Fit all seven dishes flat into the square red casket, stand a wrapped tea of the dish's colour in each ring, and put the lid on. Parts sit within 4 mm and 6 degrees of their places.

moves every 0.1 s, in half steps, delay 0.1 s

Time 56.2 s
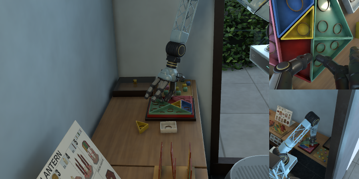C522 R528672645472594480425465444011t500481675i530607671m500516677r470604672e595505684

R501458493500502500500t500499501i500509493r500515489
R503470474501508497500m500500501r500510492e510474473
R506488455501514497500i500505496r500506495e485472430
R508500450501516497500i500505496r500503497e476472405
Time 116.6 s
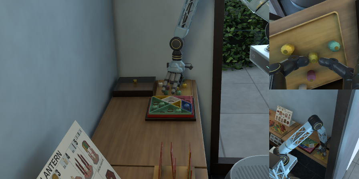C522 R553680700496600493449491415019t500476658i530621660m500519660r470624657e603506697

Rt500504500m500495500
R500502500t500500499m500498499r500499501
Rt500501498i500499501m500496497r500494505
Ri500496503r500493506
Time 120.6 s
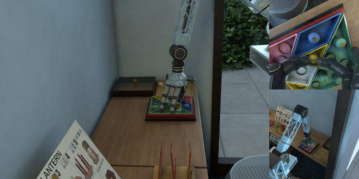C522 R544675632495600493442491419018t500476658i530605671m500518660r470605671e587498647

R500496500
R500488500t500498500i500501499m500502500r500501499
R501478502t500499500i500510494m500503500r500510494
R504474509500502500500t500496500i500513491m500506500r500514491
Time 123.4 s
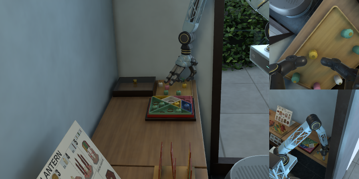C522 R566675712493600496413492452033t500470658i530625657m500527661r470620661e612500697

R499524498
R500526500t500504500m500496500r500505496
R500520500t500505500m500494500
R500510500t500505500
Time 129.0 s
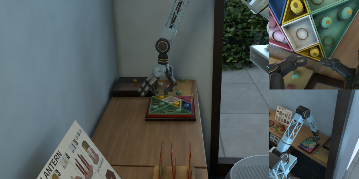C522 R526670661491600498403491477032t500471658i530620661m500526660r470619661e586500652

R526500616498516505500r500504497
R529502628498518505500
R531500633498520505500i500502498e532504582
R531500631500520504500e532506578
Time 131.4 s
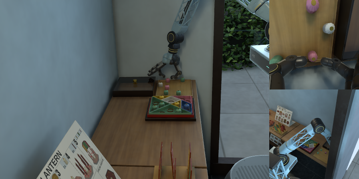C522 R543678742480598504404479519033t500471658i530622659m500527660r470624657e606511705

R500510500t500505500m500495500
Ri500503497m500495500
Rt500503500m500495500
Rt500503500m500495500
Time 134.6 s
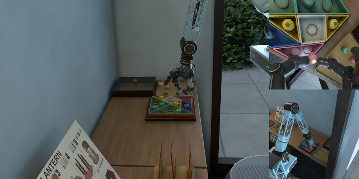C522 R554668655489598519451479584019t500476658i530606671m500518661r470605671e594492623

R501512493e490508493
R500506500
hold
hold
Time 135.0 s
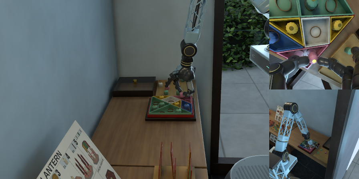C522 R554670653490598518452479585019t500476658i530606671m500518661r470605671e592493620

R498504501
R498512501
R498520501
R501526502
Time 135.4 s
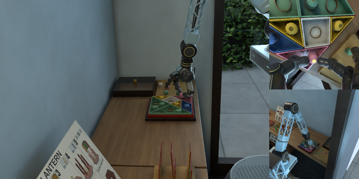C522 R554672653490598518452479585019t500476658i530606671m500518661r470605671e590495620

R501524502
R500516500
R500508500
Rm500494497
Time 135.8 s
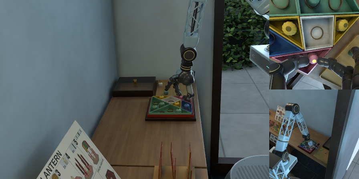C522 R554676654490598518452479585019t500476658i530606671m500518661r470605671e587498620

hold
hold
R500500500t500501500m500497499
R500498500t500499500m500500501
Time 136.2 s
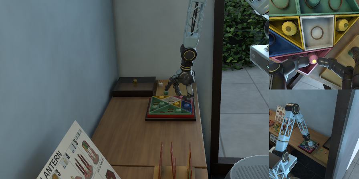C522 R554676654490598518452479585018t500476658i530606671m500518661r470605671e587498620

Rm500501500
R500498500
R500490500t500498500m500502500
R500478500t500499500i500507496m500503500r500507496
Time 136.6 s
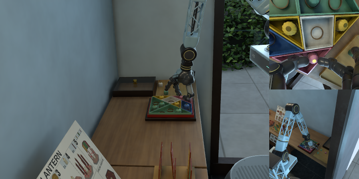C522 R554676654490598518452479585020t500475658i530606671m500519661r470605671e587498620

R501464502t500496500i500513492m500506499r500513491
R501458506499500498500t500494500i500514490m500507499r500514490
R498468525496500497500t500496500i500510492r500511491
R499486545496500497500t500499500r500507494
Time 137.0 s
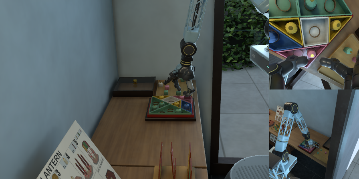C522 R554668654490598518452480585030t500471658i530619662m500525660r470618662e593493620

R500502566494502496500i500503497r500504496
R499510573491502495500i500505496e492508592
R499516582491502495500r500502499e489514595
R499524587491500495500e486522597
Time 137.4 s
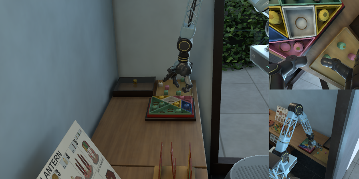C522 R554669668493599513452485586032t500471657i530620662m500527660r470624657e593492635

R500530589491500495500i500505496e485528595
R500526571492500497500e489526576
R498518543i500502498
R501508517498500501500
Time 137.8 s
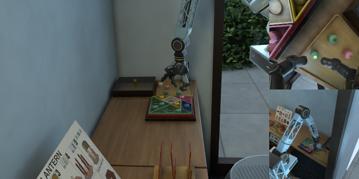C522 R553674683496600508452491587032t500471658i530624657m500527660r470625657e590497653

hold
hold
hold
hold
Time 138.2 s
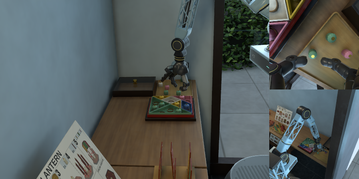C522 R554675685496600508452491587032t500471658i530625657m500527660r470624657e590498656

hold
R500504500
R499510498
R499518498
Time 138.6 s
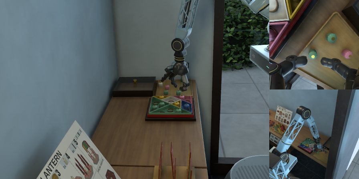C522 R554675685496600508452491587032t500471658i530625657m500527660r470624657e590498656

R499524498t500502500m500498500
R500522500t500505500m500495500
R500516500m500495500
Rt500504500m500495500
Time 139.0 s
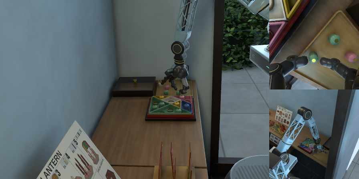C522 R553680684496600508452491587027t500474658i530625657m500524660r470624657e587501657

R500502500t500503500m500495500
Rm500495500
Rt500503500m500495500
Rt500499500m500499500
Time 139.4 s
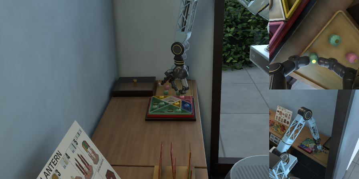C522 R553680684496600508452491587019t500477658i530625657m500519660r470624657e586502658

Rt500501499i500498502m500497498r500499501
Ri500493506m500496497r500495504
Rt500503499m500495498r500493506
R500498500i500493506r500493505
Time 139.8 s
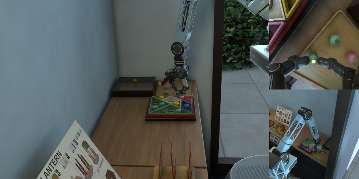C522 R553680684496600508452491587018t500476658i530619662m500518660r470620661e586502658

R500486500i500493505r500493506
R499470498r500493505
R495444485500502500500r500494504
R490430465499504498500i500495503r500497502
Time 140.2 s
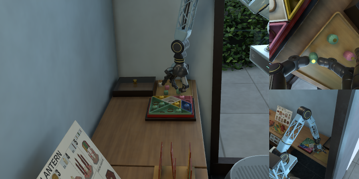C522 R553676684496600508452491587018t500476658i530613667m500518660r470612667e588500657

R478436433499508498500i500494504r500497502e529458429
R469458406500512500500i500494504r500497502e515474418
R462480385502514499500e501490418
R459494374502514499500e494500426
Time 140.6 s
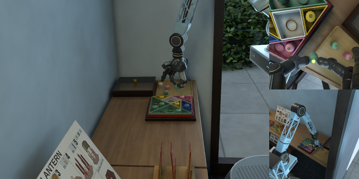C522 R549665669496600507458492590018t500476658i530607670m500518660r470608670e594491644

R458500372500514500500e491506429
R460502373497514499500e490510418
R460502373499514498500e491514409
R459502375500514500500
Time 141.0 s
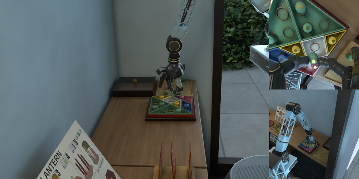C522 R540665640498600508469492595018t500476658i530606671m500518660r470608670e592493622

R467510396500512500500
R475520423498510501500
R485524454
R493520481
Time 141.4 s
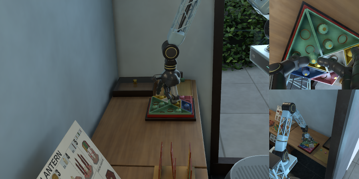C522 R534668622499600508476492597018t500476658i530606671m500518660r470608670e590498610

R498512496
hold
hold
hold
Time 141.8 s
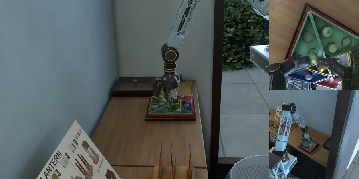C522 R534670622498600508475492597018t500476658i530606671m500518660r470608670e589499610

R501504502
R501510502
R501520502
R500526500
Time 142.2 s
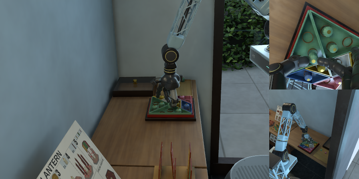C522 R534672622498600508475492597018t500476658i530606671m500518660r470608670e587500610

R500524500
R500516500
hold
hold
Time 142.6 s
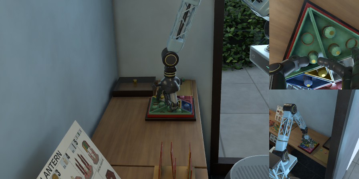C522 R534675622498600508475492597018t500476658i530606671m500518660r470608670e585502610

hold
Rt500501499m500498499
R500498500t500500499m500499500
Rt500499500m500501500
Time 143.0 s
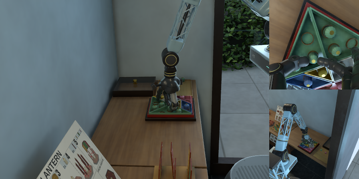C522 R534675622498600508475492597018t500476658i530606671m500518661r470608670e585502610

R500496500t500499500
R500488500t500498500i500501499m500502500r500501499
R501478502t500499500i500509494m500503500r500508494
R501474511t500496500i500514490m500506500r500512491
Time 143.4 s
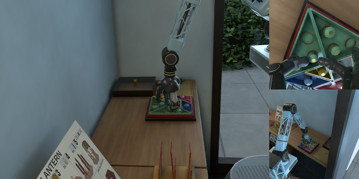C522 R534673622498600508475492597021t500475658i530608670m500520661r470610668e587501610

R501476526500502500500t500494500i500514490m500507499r500513491
R501486555502506499500t500496500i500510492r500509493
R503496582500508500500i500506495m500503500r500506495
R503500609500508500500
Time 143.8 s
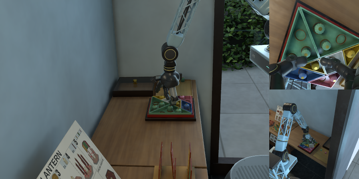C522 R534670630499600509478491597032t500471658i530622659m500526660r470622659e588499613

R503500624500508500500i500502498
R503500629500510500500
R503500629500510500500
R504500631501510502500
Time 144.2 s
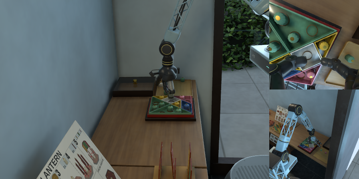C522 R535670658499600508485492598033t500470658i530624657m500527660r470624657e585499633

R506504630501510502500e496510586
R506514621502510499500e492518583
R504524607502508499500e487526572
R503524578500506500500
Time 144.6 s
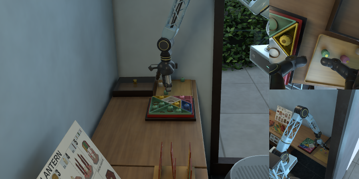C522 R535672681500600509491491599033t500470658i530624657m500527660r470624657e585501646

R501516548501504502500
R501508522
hold
hold
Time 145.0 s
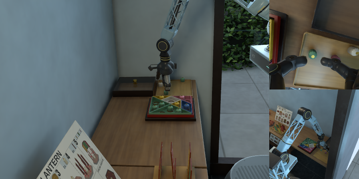C522 R535675690499600509493491599033t500470658i530624657m500527660r470624657e583505654

hold
R500504500
R500510500
R500520500
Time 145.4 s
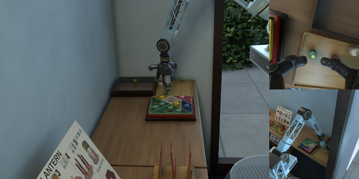C522 R535675690499600509493491599033t500470658i530624657m500527660r470624657e583505654

R500524500t500502500m500498500
R500522500t500506500m500495500
R500514500m500495500
Rm500495500
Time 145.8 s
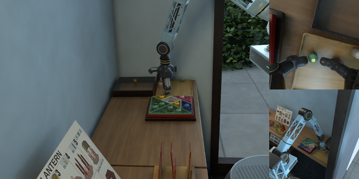C522 R535680690499600509493491599027t500474658i530624657m500524660r470624657e580508655

Rt500503500m500495500
Rm500495500
Rt500503500m500495500
Rt500499500m500499500
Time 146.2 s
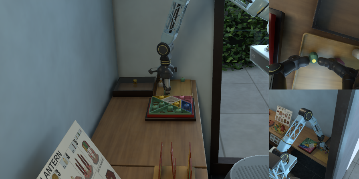C522 R535680690499600509493491599018t500477658i530624657m500518661r470624657e580508655

Rt500501499i500498502m500497498r500498502
Ri500494505m500496497r500493506
Rt500503499i500493506m500495498
R500498500i500492506r500492506
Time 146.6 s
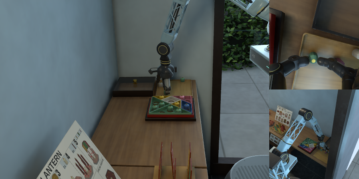C522 R535680690499600509493491599018t500476658i530620661m500518660r470619662e580508655

R500486500i500492506r500493505
R500470500i500492506r500493505
R497444495i500492505r500493505
R492428484500502500500i500493504r500494504
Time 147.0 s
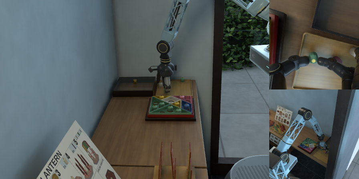C522 R535674689499600509493491599018t500476658i530610668m500518661r470611668e583504654

R480438457500504500500
R469460429499504498500
R455482400501506497500
R448494383502506499500r500498501
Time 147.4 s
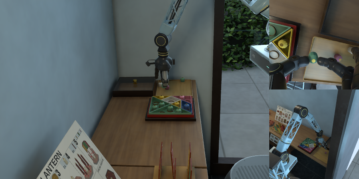C522 R531665679499600509495491600018t500476658i530606670m500518661r470607670e586499646

R446500375500506500500
R448506381500506500500
R458514405500506500500
R469522429500504500500
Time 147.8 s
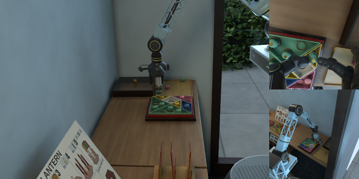C522 R520665654500600509500491600018t500476658i530606670m500518661r470605671e583501628

R484524461
R493520486
R499510498
R501504502498500501500
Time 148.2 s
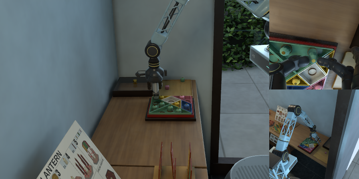C522 R517670647500600509502491600018t500476658i530606670m500518661r470605671e580506621

hold
hold
R500504500
R500510500
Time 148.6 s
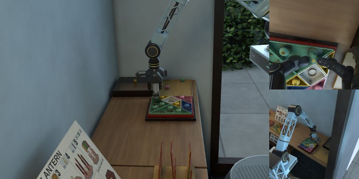C522 R517670647500600509502491600018t500476658i530606670m500518661r470605671e580506621

R501518502
R501524502
R500522500
R500516500
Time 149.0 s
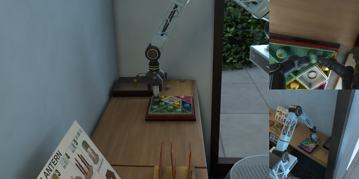C522 R517674647500600509502491600018t500476658i530606670m500518661r470605671e577509622

hold
R502502499
hold
hold
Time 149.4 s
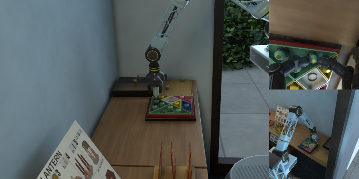C522 R518675647500600509502491600018t500476658i530606670m500518661r470605671e577510622

R500500500t500502499m500496498
R500498500t500501500m500499500
Rt500499500m500501500
R500496500
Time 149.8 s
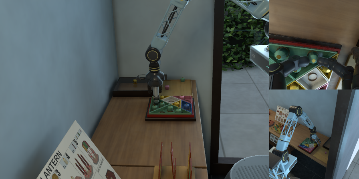C522 R518675647500600509502491600018t500476658i530606670m500518661r470605671e577509622

R500488500t500498500m500502500
R501480502t500499500i500508495m500503500r500508495e511486504
R502474510t500496500i500512492m500506500r500513491e512484507
R504476522t500494499i500514490m500507499r500514490e511484515
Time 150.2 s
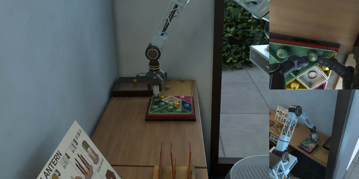C522 R518672647500600509502491600022t500475658i530610668m500520661r470610669e578508622

R507484548500502500500t500495499i500510492r500511492e507488530
R513494575t500498500i500507494r500507494e501494548
R518500604500504500500e500498566
R520500619500504500500i500503498r500502498e501500577
